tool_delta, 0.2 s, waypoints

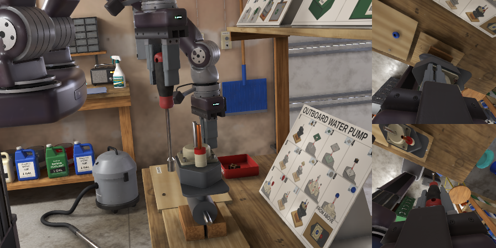R -48 101 805, -1 100 0, 68 1 -73, 32. L 39 306 1063, 1 100 0, 40 0 -92, 9. Base. Camera 533, -2 23 97, 100 7 0

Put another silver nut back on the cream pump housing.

R500500500500500500491 L501500500500500500510 B500500500
